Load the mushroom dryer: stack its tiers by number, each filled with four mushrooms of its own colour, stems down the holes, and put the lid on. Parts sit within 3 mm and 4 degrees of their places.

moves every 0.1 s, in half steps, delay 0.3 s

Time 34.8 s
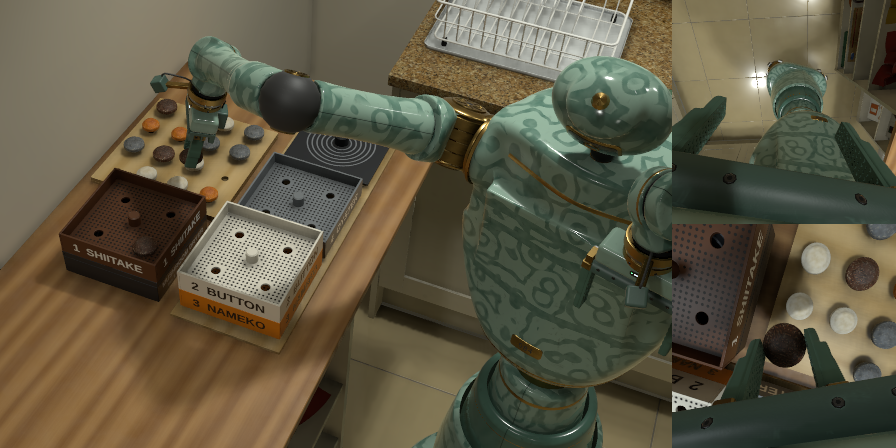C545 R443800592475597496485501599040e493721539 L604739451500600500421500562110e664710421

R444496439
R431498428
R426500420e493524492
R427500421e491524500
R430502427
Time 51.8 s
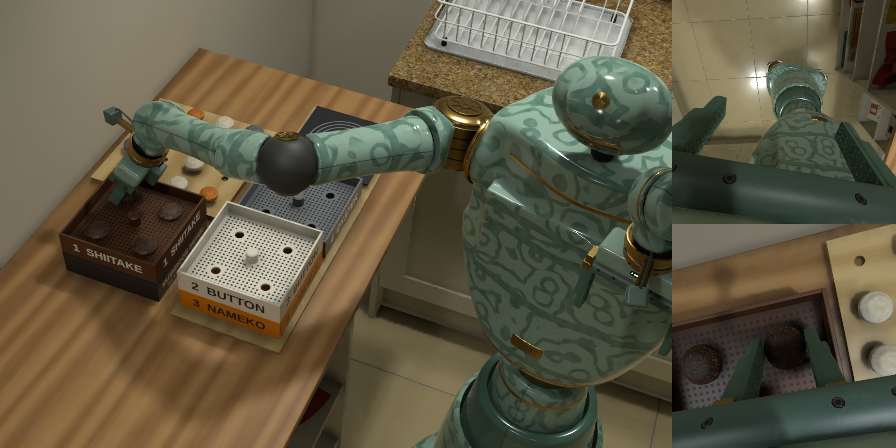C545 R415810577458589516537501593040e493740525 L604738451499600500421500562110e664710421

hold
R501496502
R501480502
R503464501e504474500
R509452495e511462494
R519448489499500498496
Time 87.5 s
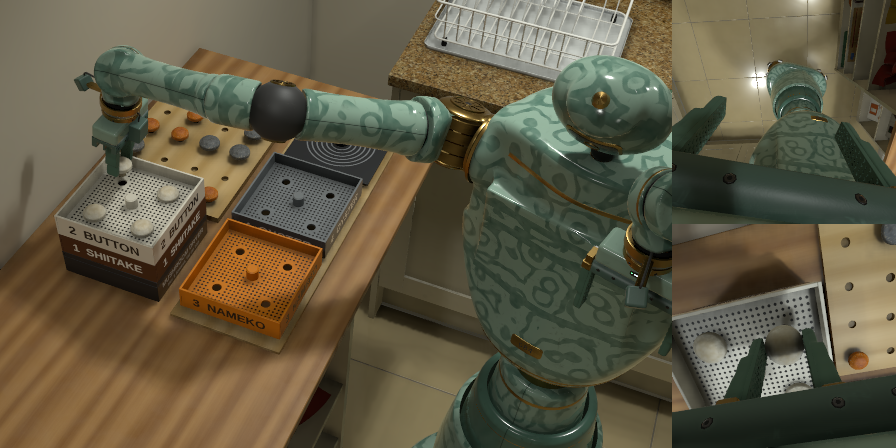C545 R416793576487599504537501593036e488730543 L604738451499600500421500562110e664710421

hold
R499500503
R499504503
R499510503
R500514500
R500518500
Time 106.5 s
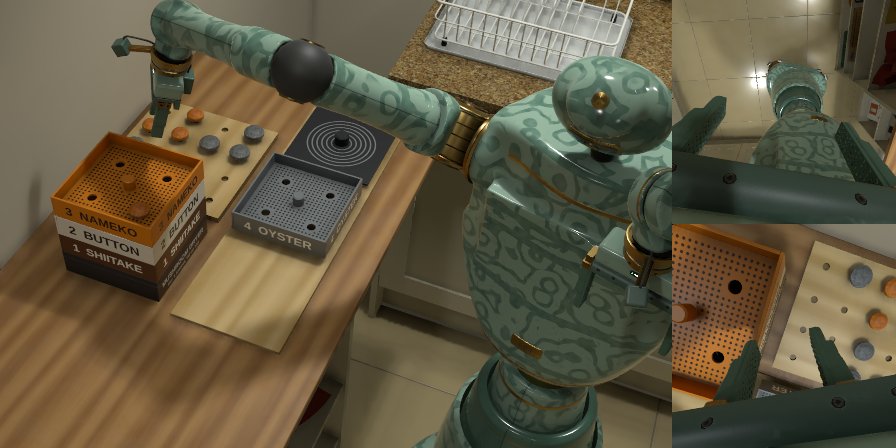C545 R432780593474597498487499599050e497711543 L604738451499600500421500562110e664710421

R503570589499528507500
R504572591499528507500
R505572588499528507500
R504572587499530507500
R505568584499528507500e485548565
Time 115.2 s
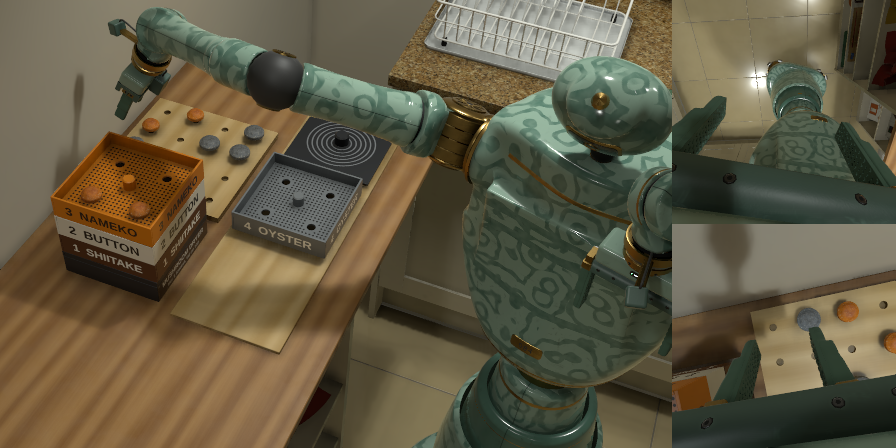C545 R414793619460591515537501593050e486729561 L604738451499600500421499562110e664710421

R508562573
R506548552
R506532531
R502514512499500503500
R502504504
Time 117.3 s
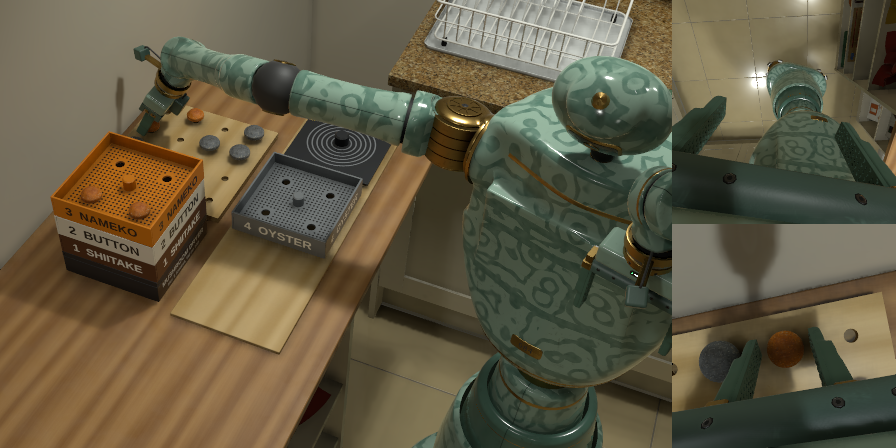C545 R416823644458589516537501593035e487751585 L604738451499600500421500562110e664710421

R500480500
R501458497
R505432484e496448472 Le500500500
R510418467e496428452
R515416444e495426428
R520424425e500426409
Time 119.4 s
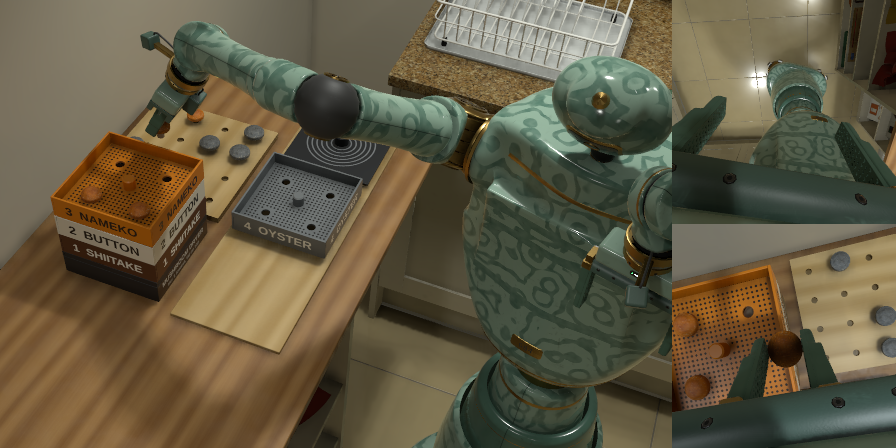C545 R434774581458589516537501593033e507711521 L604738451500600500421500562110e664710421

R501540490
R502526499
Re499498503
hold
hold
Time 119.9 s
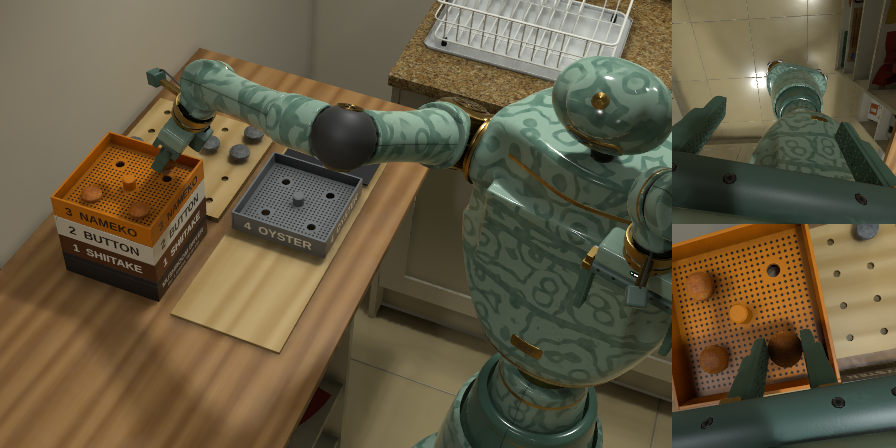C545 R437782568458589516537501593033e512716512 L603738451500600500421500562110e664710421

R499502503
R497506504
R499510503
R501514502
R500520500
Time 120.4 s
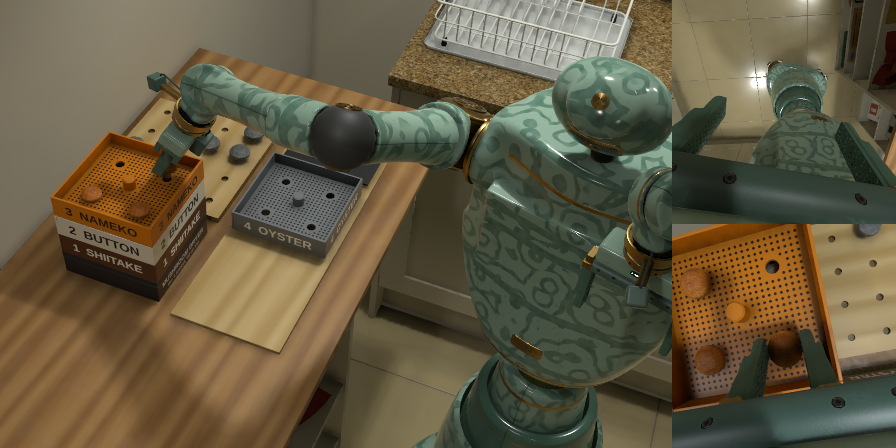C545 R438783568458589515537501593033e512716512 L604738451499600500421500562110e664710421

R500522500
R500518500
R501510502500500500509
R501504502
hold
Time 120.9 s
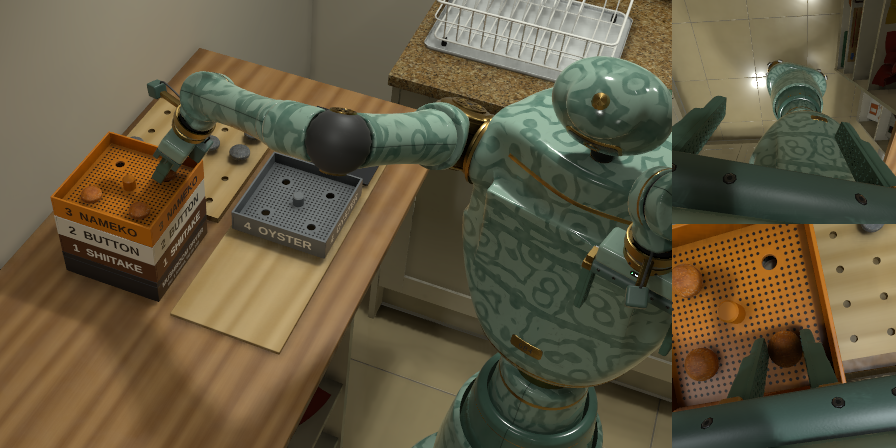C545 R437788568458589515537501593033e510718512 L604738451499600500421500562110e664710421

hold
R500496500
R501480502
R503462501
R503450501
R502448504
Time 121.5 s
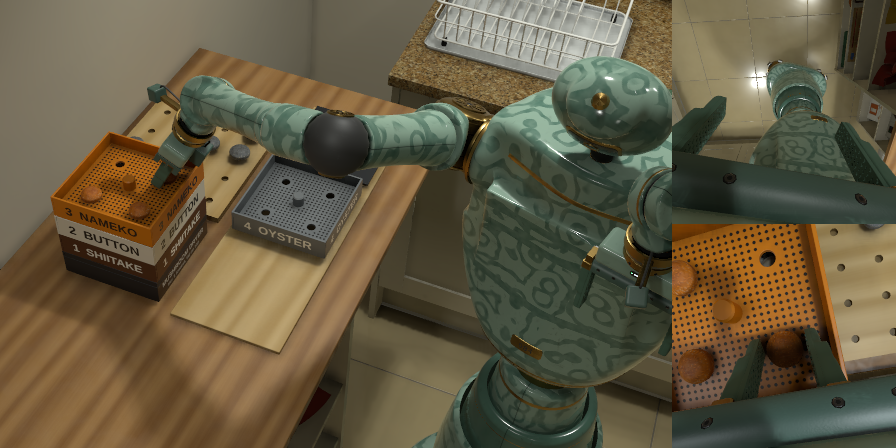C545 R437789569458589515537501593042e510718512 L604738451499600500421500562110e664710421

R502466520500502500500
R502486540499504498508
R500500571497506495500e467488548
R501502593496508493500e457486567
R504502598497508495500e460490568
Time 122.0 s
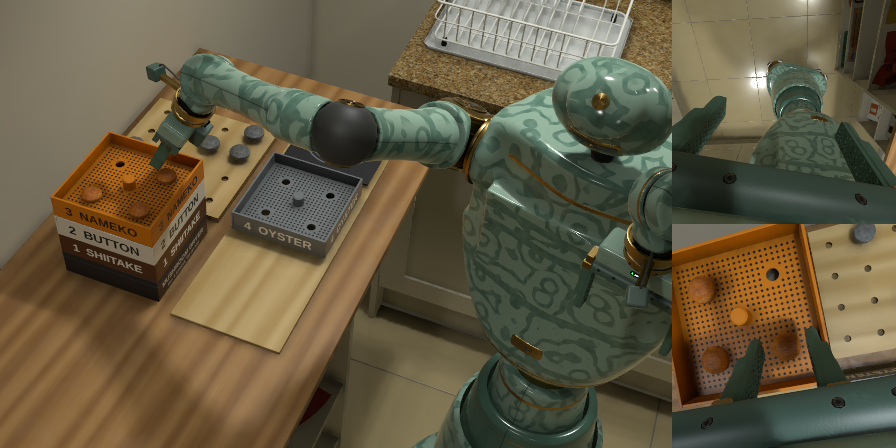C545 R437779570458589516537501593042e512714513 L604739450499600500421499562110e664710421

R504506591497508495500e464496563
R505520584498508496500
R503536580498508496500
R502548588497508495500
R502554595497508495500
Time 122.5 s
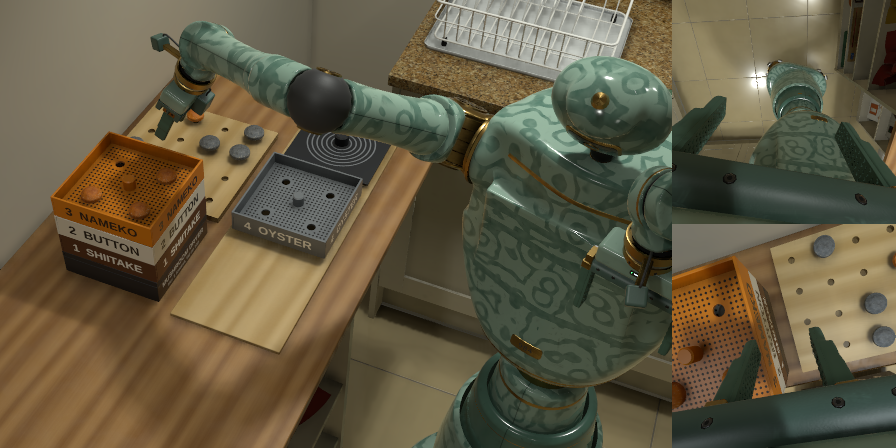C545 R438779591464592515543502590050e502712529 L604738451499600500421499562110e664710421

R504556598497508495500
R505558597499508494500
R505558597499508494500
R503556597497508495500
R503556597497508495500
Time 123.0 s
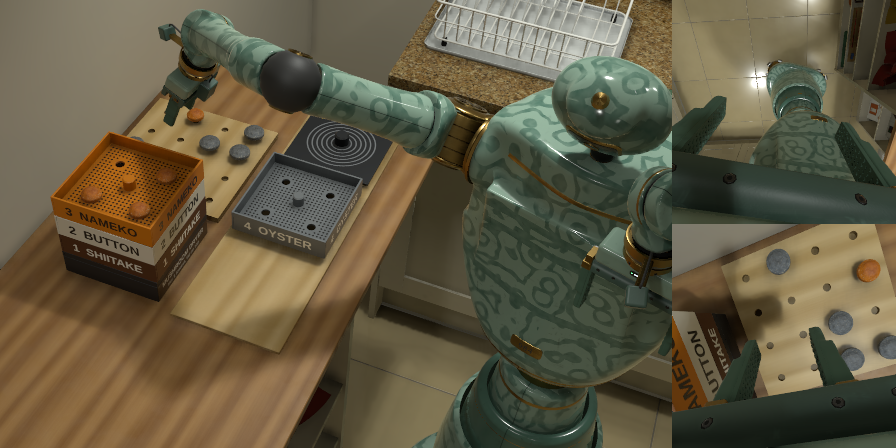C545 R438792614469594515549502587050e492718548 L604738451499600500421499562110e664710421

R503556597497510495500
R503554592498510496500e501552598
R504548582498508496500
R502536558
R500526534500502500500
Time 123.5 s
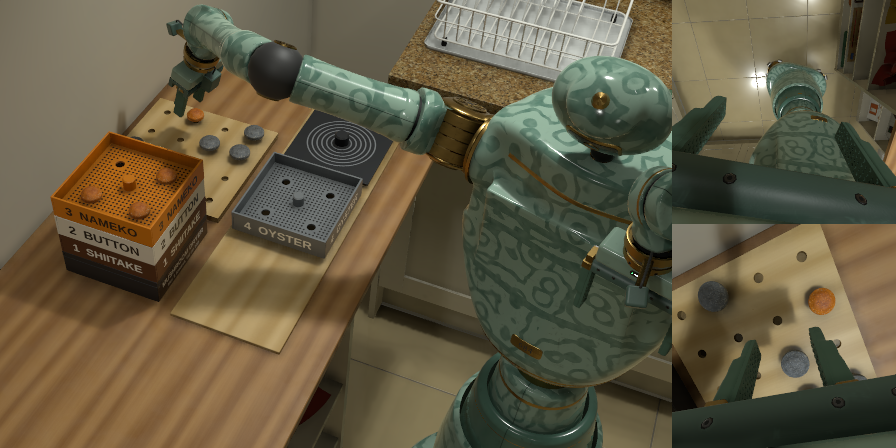C545 R439807640476596515556501583050e486732572 L604738451499600500421499562110e664710421

R498512513500502500500
R499504503
hold
hold
R500514500
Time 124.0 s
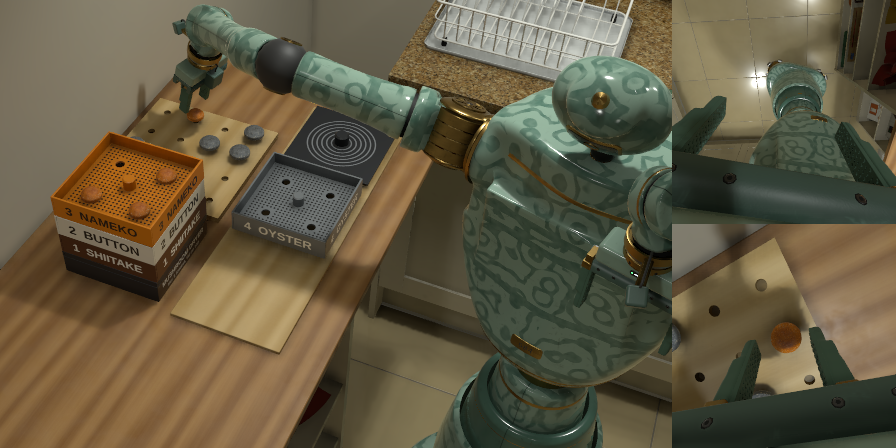C545 R439816653479597514560501580050e488741587 L604738451499600500421499562110e664710421

R498530501
R499538503
R499534503
R500520500
hold
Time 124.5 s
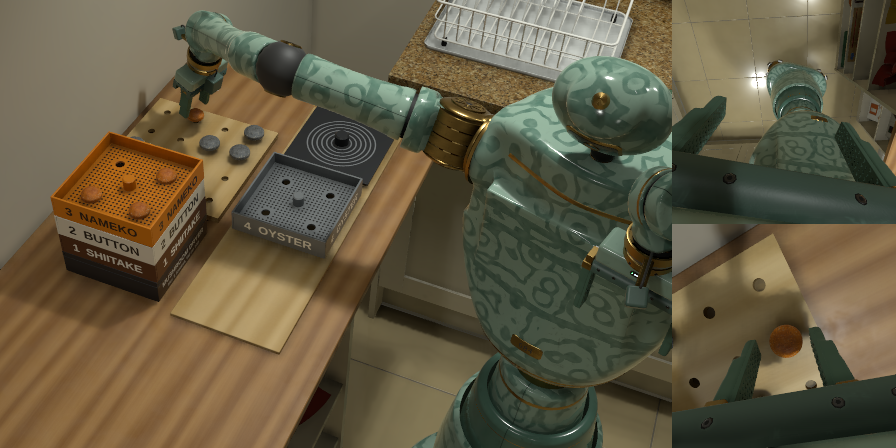C545 R439820653479597514560501580050e488743588 L604738451499600500421500562110e664710421

hold
R502498499500500500481
hold
R501500502
hold
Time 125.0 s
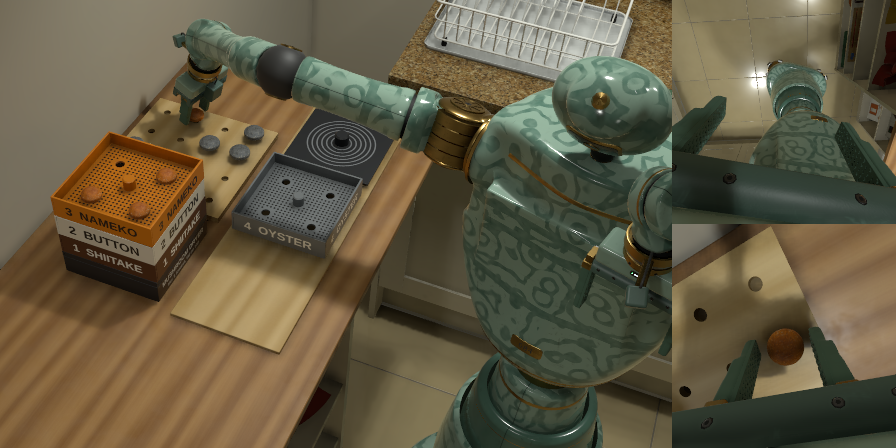C545 R439824653479597514560501580050e488745589 L604738451499600500421500562110e664710421

R501496502
R500482500
R501462497
R497438486500498500500
R492422473
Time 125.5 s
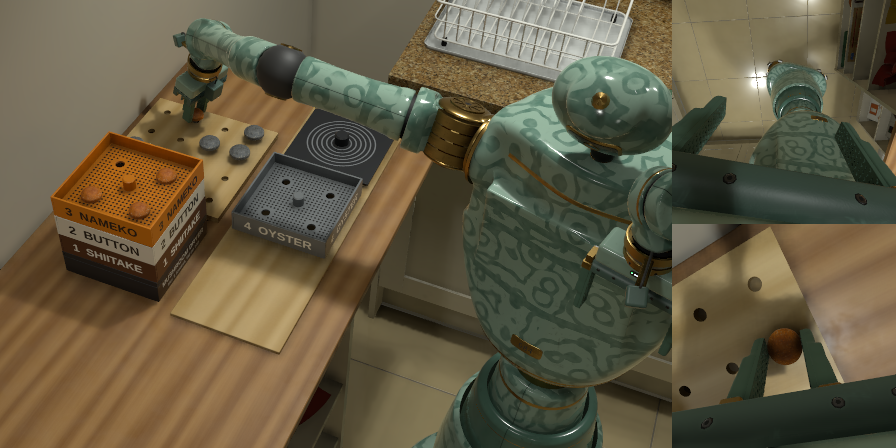C545 R439823654479597514560501580033e488745589 L604738451499600500421500562110e664710421

R486422450500496500500
R481432433500492500500e496448438
R475438418500490500500e497450433
R474444411500492500500e499460428
R471446406500492500500e504462427
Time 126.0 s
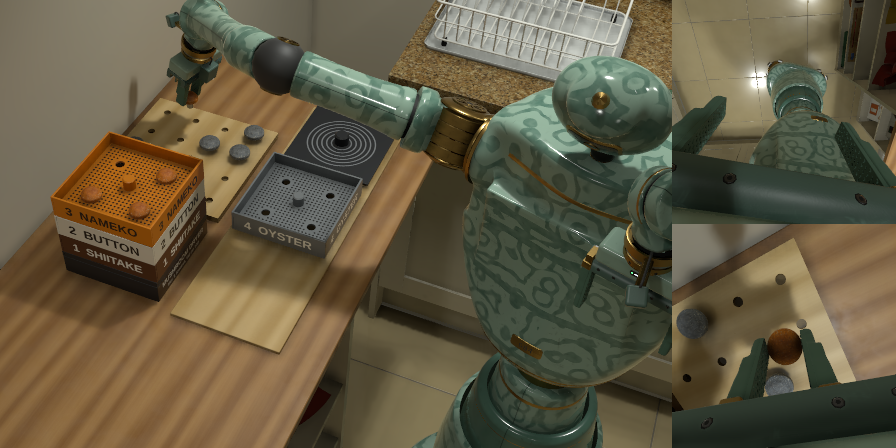C545 R437806646478597514558501582033e487737581 L604738451500600500421500562110e664710421

R470446404499490498500
R471446406499490498500
R474446407500492500500
R474446407500492500500
R472446408500490500500
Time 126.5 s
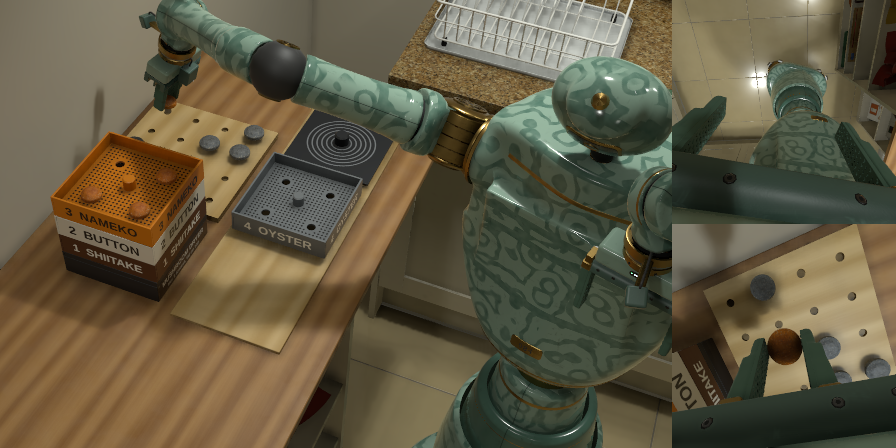C545 R430792622477597512550501586033e488725563 L604739451500600500421500562110e664710421

R473448412499490498500
R474452416499492498500e517478468
R479464429500494500500
R483478441498494501500
R482494437498492501500
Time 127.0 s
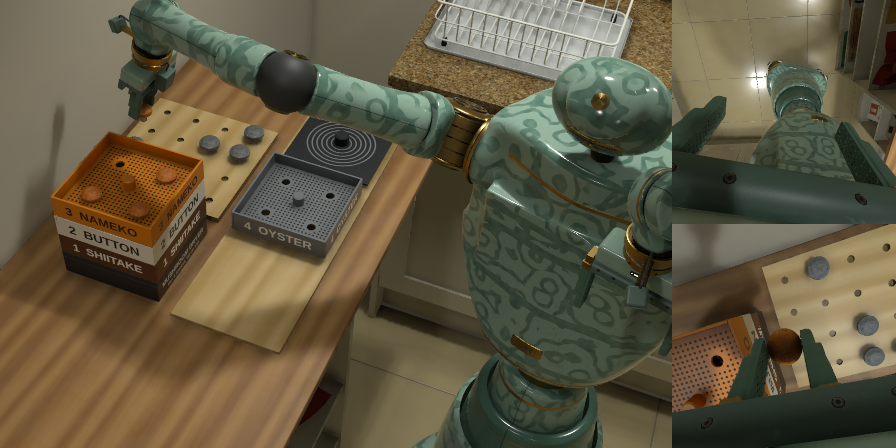C545 R422778598477597511543501590033e491720548 L604738451500600500421500562110e664710421

R478504430500492500500
R481522440500494500500
R490536460
R495542482
R499538494
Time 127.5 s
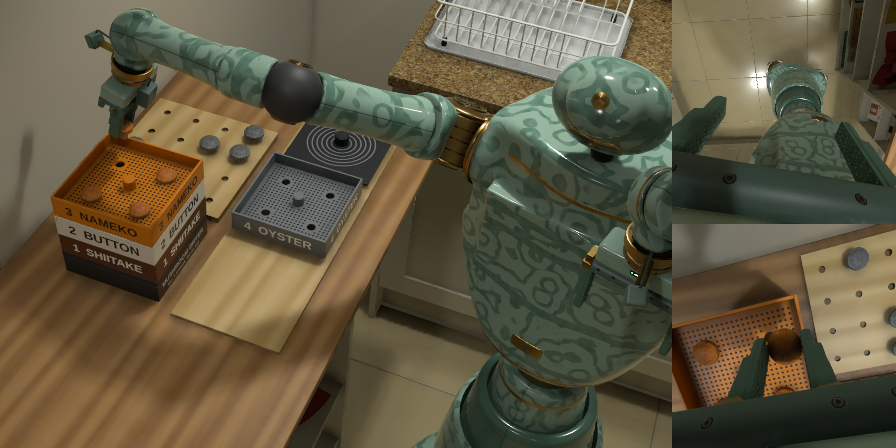C545 R417775580476597509538501593033e493719541 L604738451499600500421500562110e664710421

R500524500
hold
hold
hold
R499500503
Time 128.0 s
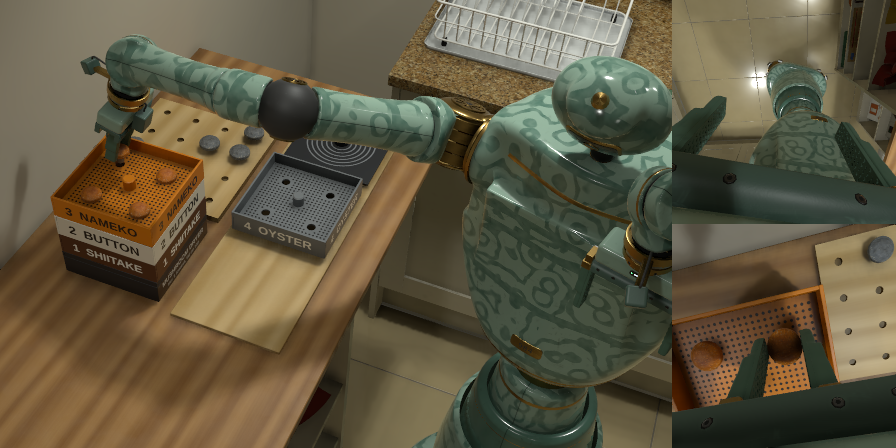C545 R416784577476597509537501593033e492724537 L603738451499600500421500562110e664710421

R498504501
R498510501
R500514500
R500520500
R502522499e498502501
R501518502e499500503
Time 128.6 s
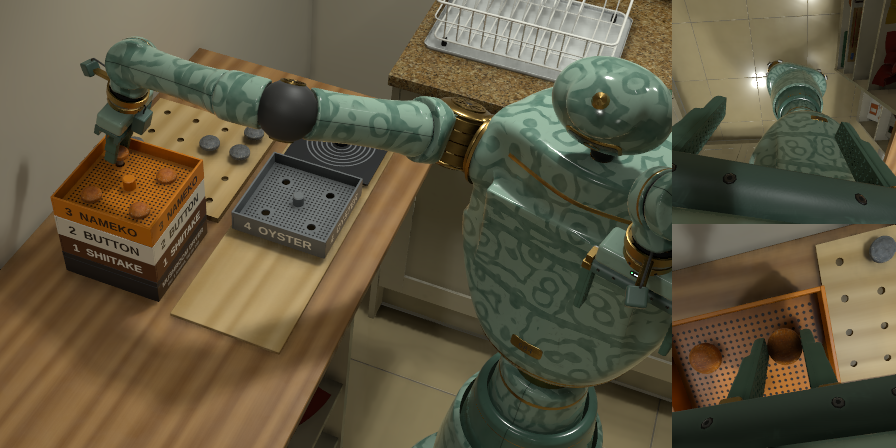C545 R416785577476597509537501593033e492724537 L604738451499600500421500562110e664710421

R500508500500498500509e496504502
R500502500
R502500499500500500500
hold
R501496502
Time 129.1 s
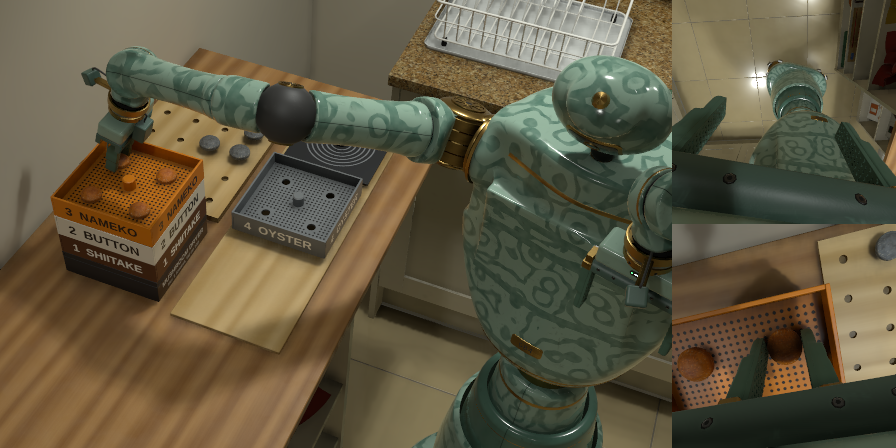C545 R416790577476597509537501593042e491726537 L604739451499600500421500562110e664710421

R501482502
R503464501
R510450501
R523450504499500498504
R548464508498500496500
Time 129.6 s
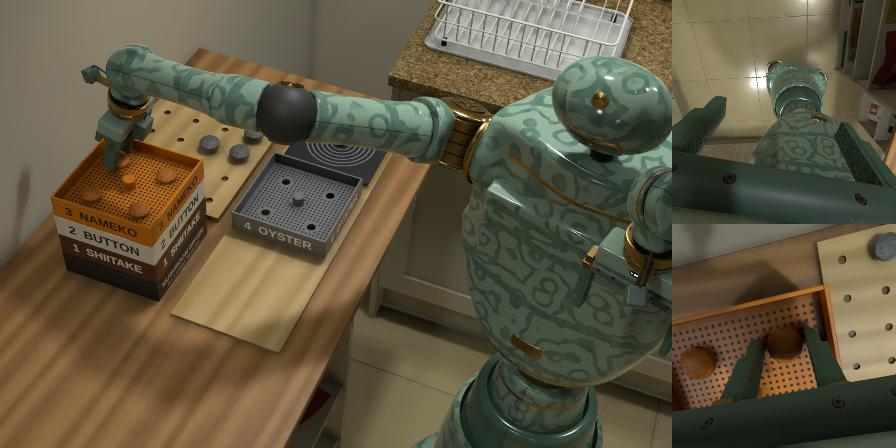C545 R416787577476597509537501593042e491725537 L603738451499600500421500562110e664710421

R572484511496500493500
R594496513497500490500e536460469
R603502514497500490500
R611502515497500490500
R613502515496500489500
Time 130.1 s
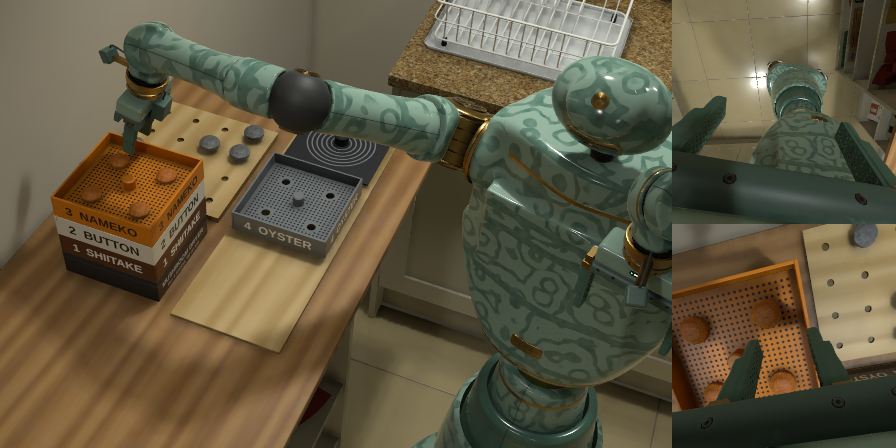C545 R427779578479597507537502593046e496717534 L604739451500600500421500562110e664710421

R611504515496500489500
R604508516496500489500
R592524514497500490500
R582540512497500490500e509496491
R579558511497500490500e498504496
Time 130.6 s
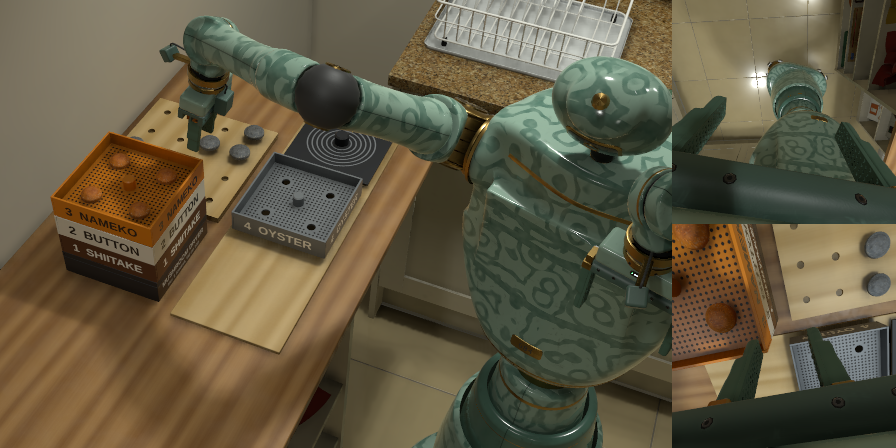C545 R455780582487599504537501593046e506709526 L604738451500600500421500562110e664710421

R582568512498500492500
R585572513498500492500
R581570510498498492500
R579568511498498492500
R574564510496500493500
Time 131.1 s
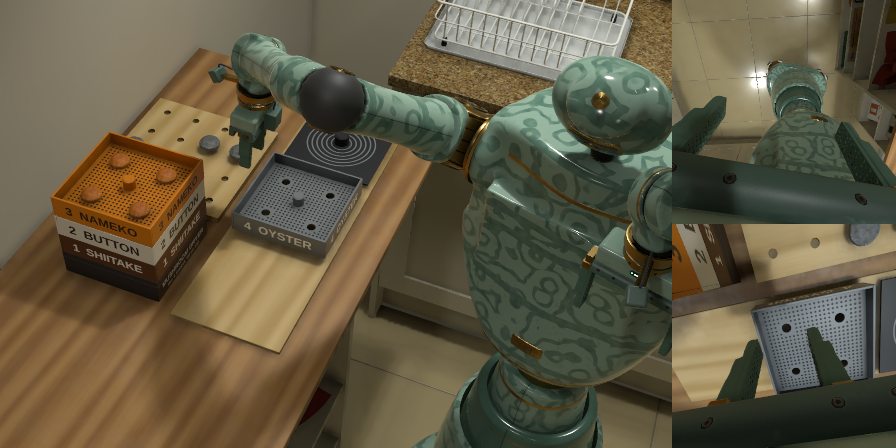C545 R477793585493600501537501593046e508708524 L604738451500600500421500562110e664710421

R557548508497500495500
R540532506500500496500
R520514503
hold
hold
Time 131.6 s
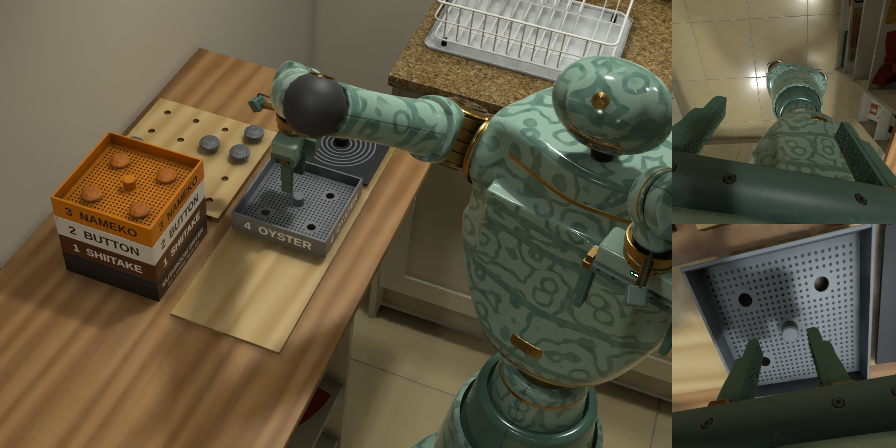C545 R495808587499600499536501593046e502714527 L604738451499600500421500562110e664710421

R501500502
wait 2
R500512500
R500526500
R502540499
R502544499
